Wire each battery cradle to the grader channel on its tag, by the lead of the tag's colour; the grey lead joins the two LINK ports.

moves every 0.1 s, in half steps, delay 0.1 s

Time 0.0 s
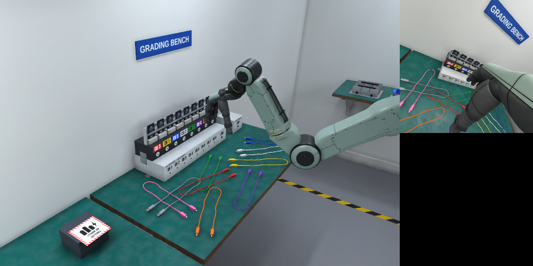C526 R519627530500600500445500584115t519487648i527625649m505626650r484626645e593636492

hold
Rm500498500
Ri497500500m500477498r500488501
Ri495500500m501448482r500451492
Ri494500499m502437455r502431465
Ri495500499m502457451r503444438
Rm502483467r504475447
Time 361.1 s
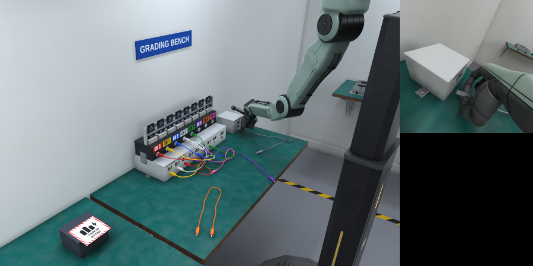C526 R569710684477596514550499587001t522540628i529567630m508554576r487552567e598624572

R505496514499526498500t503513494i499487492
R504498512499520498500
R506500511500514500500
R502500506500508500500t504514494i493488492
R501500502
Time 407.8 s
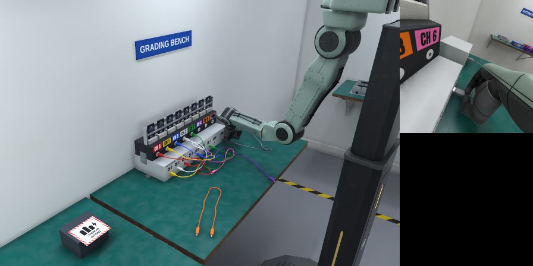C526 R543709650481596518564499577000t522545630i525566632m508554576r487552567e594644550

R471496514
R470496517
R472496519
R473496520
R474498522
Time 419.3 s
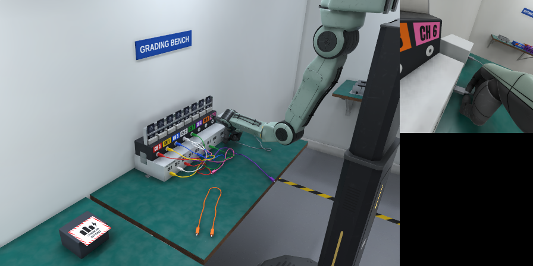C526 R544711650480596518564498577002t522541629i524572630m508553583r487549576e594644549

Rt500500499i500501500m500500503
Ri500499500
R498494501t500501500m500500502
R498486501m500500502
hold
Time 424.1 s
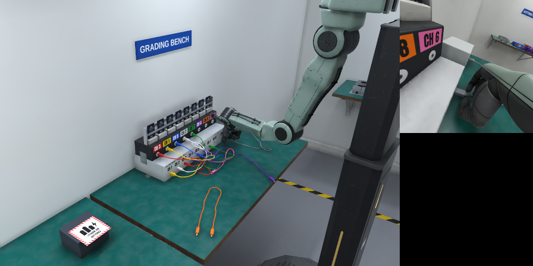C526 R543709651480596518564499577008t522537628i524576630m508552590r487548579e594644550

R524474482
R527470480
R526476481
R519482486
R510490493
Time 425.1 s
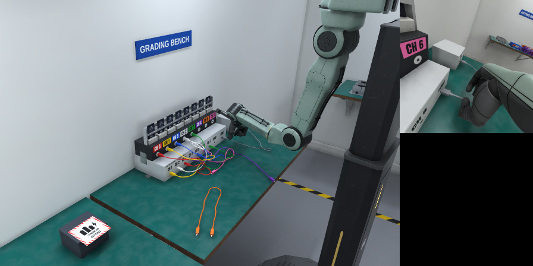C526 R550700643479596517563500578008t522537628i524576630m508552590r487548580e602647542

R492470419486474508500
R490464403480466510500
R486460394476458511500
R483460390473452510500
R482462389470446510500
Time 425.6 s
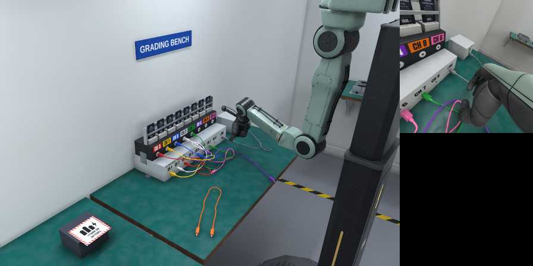C526 R547691619470595496539516591014t522533628i523580630m508552590r487548580e612649529

R482464389469444505500
R482466389471442501500
R479468391472440499500
R478472390475438496500
R476474391481436494500
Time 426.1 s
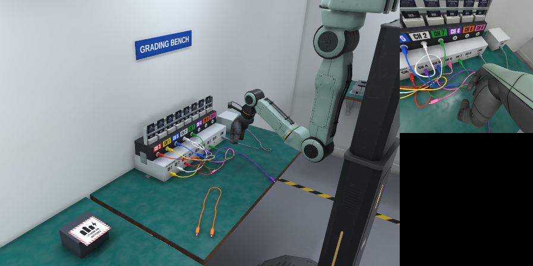C526 R542681586480588458489541591014t522533628i523581630m508552590r487548580e616649524

R474476392484436495500
R473480390489436496500
R472482389496436498500
R469486388500436503500
R468492387502436506500
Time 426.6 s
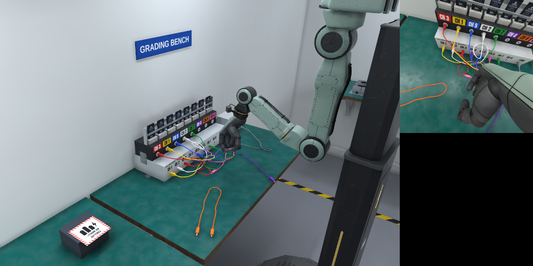C526 R537675555515584448443550565014t522533628i523581630m508552590r487548580e615649526

R465500386506438511500
R464506387506438515500
R460514390506440521500
R458522389504442525500
R456530388500444527500
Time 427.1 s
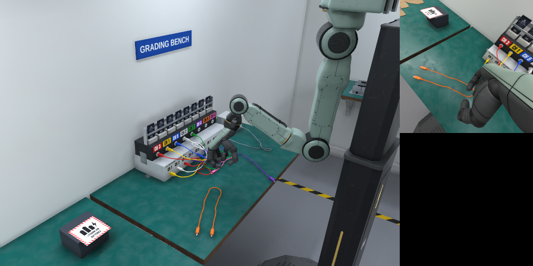C526 R528676525531590469411539523014t522533628i523581630m508552590r487548580e615649526

R455536389498446531500
R456540393495450531500
R458544399491456529500
R462548411492464526500
R469550428493470520500
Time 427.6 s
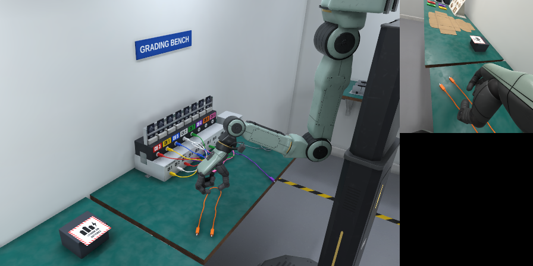C526 R515686496519596482404514475014t522533628i523581630m508552590r487548580e615649526

R478550447492476516500
R484550462492484513500
R489544478494490509500
R494534492496492508500
R498518497
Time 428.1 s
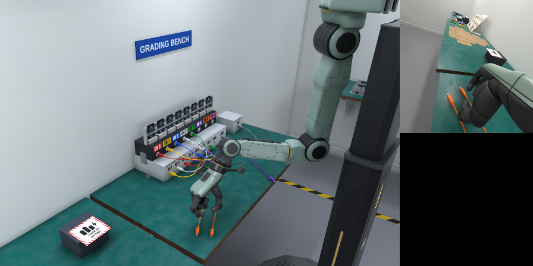C526 R509699482511597480411501455014t522533628i523581630m508552590r487548580e613649526

R500506500
hold
hold
R504514489
R510526477500502500500
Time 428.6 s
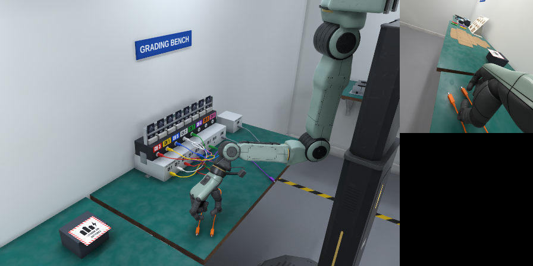C526 R509702482509597479412498453014t522533628i523581630m508552590r487548580e613649526

R517536472
R517540472500502500500
R513540480500502500500
R506534488
R504528495
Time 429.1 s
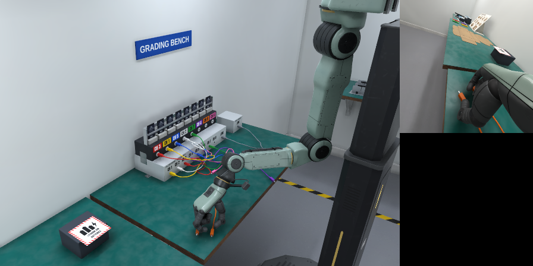C526 R513711475509597479411499454014t522533628i523581630m508552590r487548580e615649526

R502520499t500502500i500498500
R500510500500502500500t500505500i500495500
R500508500t500504501i501495500
Ri501495500
R499508498i501495500
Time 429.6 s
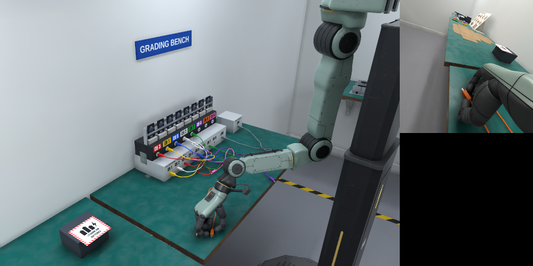C526 R513715475509597479411499455011t522534628i523576630m508552590r487548580e615649526

Rt500503500i500495500
Rt500504500i500495500
Rt500504501i500495500
Rt500504501i501495500
Rt500502501i500499500
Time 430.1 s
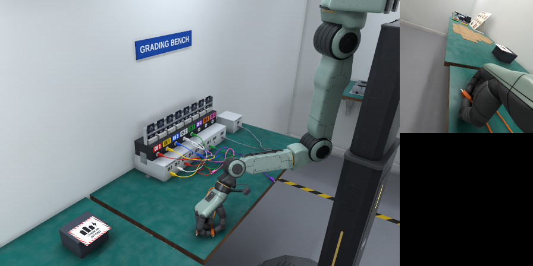C526 R513715475509597479411499455005t522536628i524569631m508552590r487548580e615649526

Rt501505499i501496498m500500498r500500499
Rt501510496i502492494m500500496r500500496
Rt501514494i502488492
Ri502490494m500500496r500500496
Rt501513496i502489495m500500496r500500497
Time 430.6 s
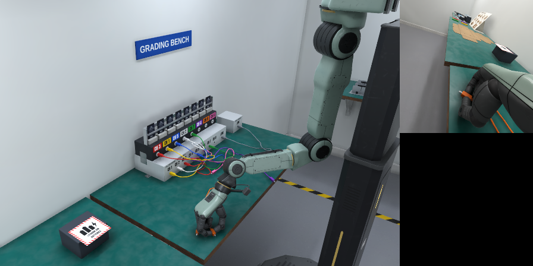C526 R513715475509597479411499455001t523539627i525566629m508552586r487548576e615649526

Ri502488495m500500496r500500497
Rt501514495i502488494m500500496r500501497
R497502500m500500496r500501497
R498486501
R502466509500502497500m500501497r500501497
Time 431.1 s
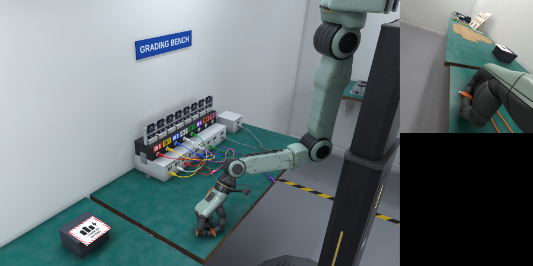C526 R513715475509597479411499455000t522539627i525565630m508552580r487549571e615649526

R512452533504512492500t502509496i502491495m500501497
R522450563506522485500t502507497i501493496r500501498
R532460591506532478500t502506498i501494497m500501498r499501498
R538474609507540472500t502508497i501493496m500501499r499501499
R542486616508546467500t502509496i502491495
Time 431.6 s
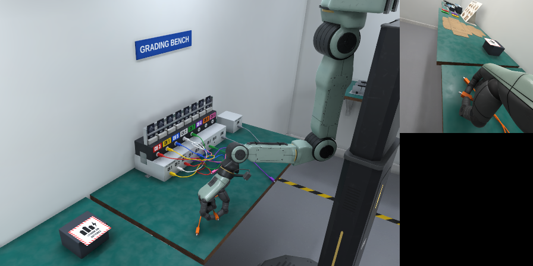C526 R518704488516597480405509470001t522540628i525566631m508554576r486551568e621649527

R542490616507550465500t502511495i502490494
R540490615504554465500t502512495i502489493
R542492613501556464500t503514494i503488492
R542492611496556468500
R541492609494556472500t503515494i502486492
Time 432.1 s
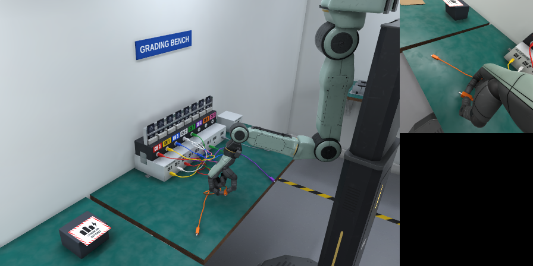C526 R530700519533589469410539517001t522540628i526566630m508554575r486551567e625649525

R540494605494556475500i498486492
R541494602492558479500
R541494599494558485500
R542496596494556489500
R543496598497558492500
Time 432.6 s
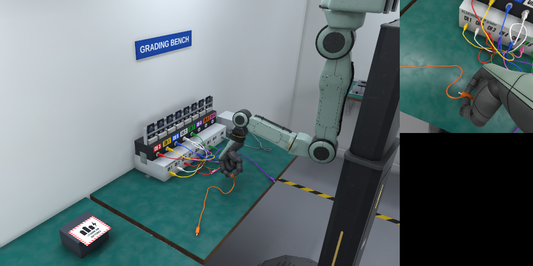C526 R541698546526579444441559555001t522540628i525566631m508554575r486551567e622649522

R545496601502560496500
R546496603506560498500
R546496605510562500500
R541498609516562501500
R535500611520562500500
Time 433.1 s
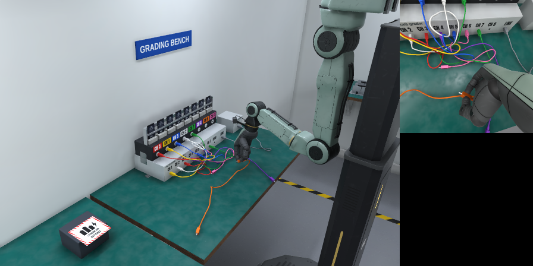C526 R552696574492579439481559578001t522540628i525566631m508554575r486551567e620649520

R520500614523560498500
R503502618525558494500
R479504616526556491500
R453506607527554490500
R439508595524546489500
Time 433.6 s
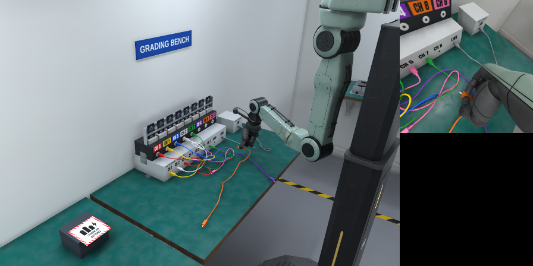C526 R554697606467589468530542585000t522540628i525565631m508554575r486551567e615649526

R435510581522538489500
R441514564517530490500
R449518553511524492500
R460520540508518494500
R470520527506512495500
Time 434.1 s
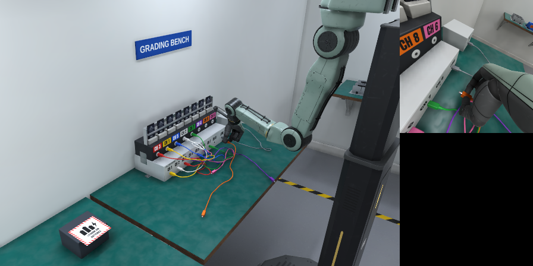C526 R539701628470595494562524575000t522540628i525565631m508554575r486551567e599646543

R484514515
R494504505503502500500
Rt503513494i502488493
Rt503508496i502492496
Rt502507497i501494497
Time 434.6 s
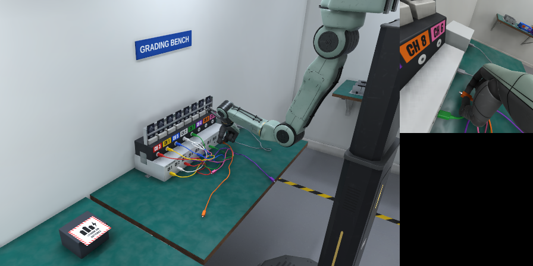C526 R535704632471596499566521572000t522540628i525565631m508554575r486551567e594645547

R492508506498494497500
R482518513495486494500
R478518517494484495500
R478514517496490495500i501493496
R482508513499496498500t502509496i502491495m500500501
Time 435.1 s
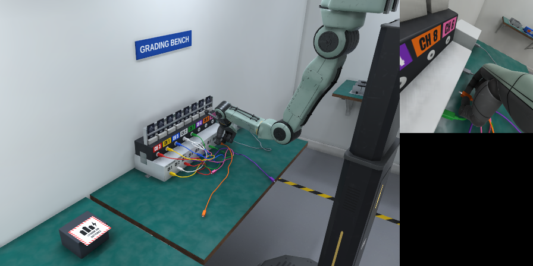C526 R532708634475597493561521576001t523540629i525566631m508554575r486551567e591643550

R489502508t501508496i501493496
R492498506t501507497i501493497
R494500505
Rt502508497
R495500504t502509496i502491495
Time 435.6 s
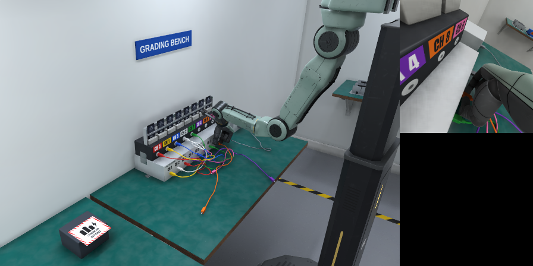C526 R529709637476597492560521577001t523540628i525566631m508554576r486551567e588642553

Rt502511495i502490494
Rt503512494i503488493
Rt503514493i503487492
R492498503t504522488i503479486m500499501r500500501
R488498504t505528483i504473480
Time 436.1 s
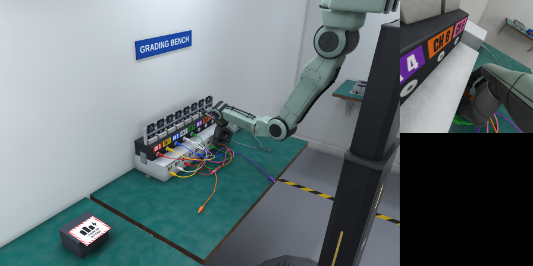C526 R529709637476597492560521577000t523541628i528566631m508554576r486551567e588642554

R488496507t506529482
R485496506m500501499
R482496509t506529481r500500499
R480494510
R483496508
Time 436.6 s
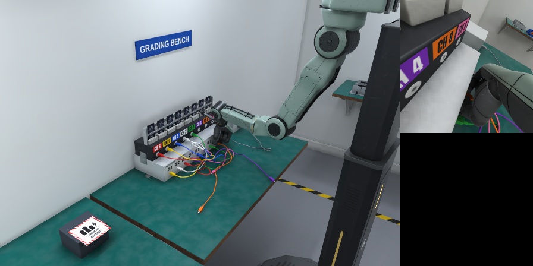C526 R527709638476597492560521577000t522542628i525565631m508554576r486551568e586641555

R486496505
hold
hold
R493496500
R498496497t505522487i505478486
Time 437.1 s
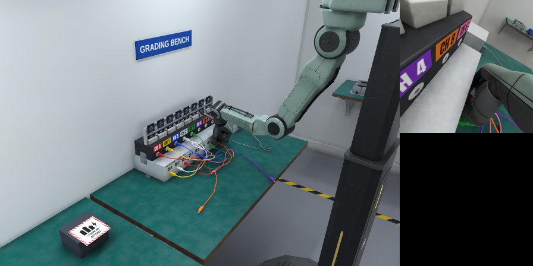C526 R527709638476597492560521577000t521542628i525566631m508554576r486551567e586640555

R498496497t501508496i501492496
Rt499500500i500499500
Rt499499500i500500499
Ri500499499
Rt500499499i500499499
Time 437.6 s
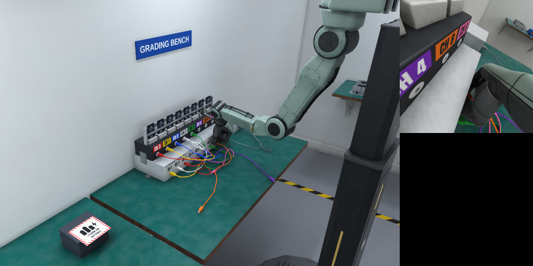C526 R527709638475597493560521577002t521540629i524569632m508554576r486551567e586641555

Rt500497499i500501499
Rt501493500i500507499m500499504r500499504
Rt501495500i499508498m500498508r500499506
Rt501498501m500498509r501499506
R504500499t500502501i499502500m499500507r501499506
R512502493502504503500i500499501m499500505r500499506
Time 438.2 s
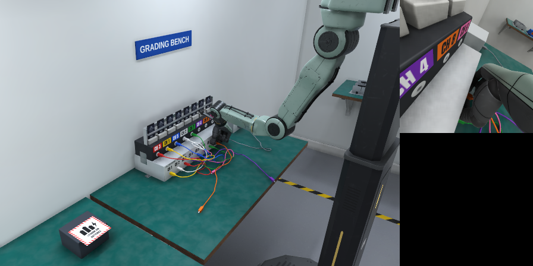C526 R526709637476597493560521577010t522535628i524577630m508552583r486550573e586641555

R521504484505506506500m500500504r500499505
R522502483505506506500
R519500486504506505500i500498500
R511502492t500504500i500495500
Ri501495500
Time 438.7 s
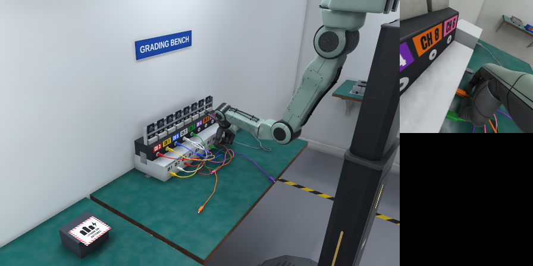C526 R531709634471596497562521575008t522537629i523576631m508552589r487549579e592644549

Ri501495500
Rt500502500i500495500
Rt500503500i500495500
Rt500504500i500495500
Rt500504500i501495500
